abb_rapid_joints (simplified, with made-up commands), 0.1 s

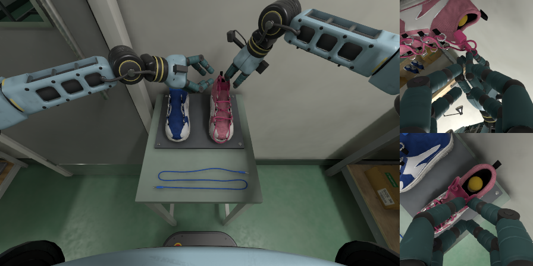R joints 98 36 -93 83 -84 71 -93, 604 -112 1004, 24 27 -93, 77 -64 2, 0, tips 19 -8 131, 19 8 132, -19 5 131, -19 -5 131. L joints 85 45 -88 105 -85 26 32, 560 -16 1051, 39 -81 -44, 74 0 67, 12, tips 19 14 131, 19 -14 131, -19 -14 131, -19 14 131. Torso joints 682. Base. Head 0 55. Camera 141 0 1371, 56 0 -83, 0 -100 0
T_ROB_R: MoveAbsJ [97.6,35.8,-93.0,82.8,-84.4,70.5,-93.4], v10, fine, tool0;
T_ROB_R: g_MoveTo 0.4;
T_ROB_R: Set_thumb [18.6,-8.4,130.7];
T_ROB_R: Set_index [18.6,8.2,131.6];
T_ROB_R: Set_middle [-18.6,5.3,131.4];
T_ROB_R: Set_ring [-18.6,-5.3,131.4];
T_ROB_L: MoveAbsJ [85.3,45.3,-87.6,105.3,-85.2,26.0,32.0], v10, fine, tool0;
T_ROB_L: g_MoveTo 11.7;
T_ROB_L: Set_thumb [18.8,14.1,131.0];
T_ROB_L: Set_index [18.6,-13.9,131.4];
T_ROB_L: Set_middle [-18.6,-14.0,130.9];
T_ROB_L: Set_ring [-18.6,14.0,130.9];
Set_torso [682.0];
Set_base [0.0,0.0,0.0];
Set_head [0.1,55.0];

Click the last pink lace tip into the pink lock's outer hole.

T_ROB_R: MoveAbsJ [97.3,35.5,-93.1,82.4,-84.3,70.5,-93.6], v20, fine, tool0;
T_ROB_R: g_MoveTo 0.0;
T_ROB_R: Set_thumb [18.6,3.5,125.0];
T_ROB_R: Set_index [18.6,-11.6,121.7];
T_ROB_R: Set_middle [-18.6,-13.4,121.5];
T_ROB_R: Set_ring [-18.6,13.5,121.5];
T_ROB_L: MoveAbsJ [85.3,45.2,-87.5,105.2,-85.0,26.0,31.8], v10, fine, tool0;
T_ROB_L: g_MoveTo 11.5;
T_ROB_L: Set_index [18.6,-13.8,131.5];
T_ROB_L: Set_middle [-18.6,-14.8,131.5];
T_ROB_L: Set_ring [-18.6,14.7,131.5];
Set_base [0.0,0.1,0.0];
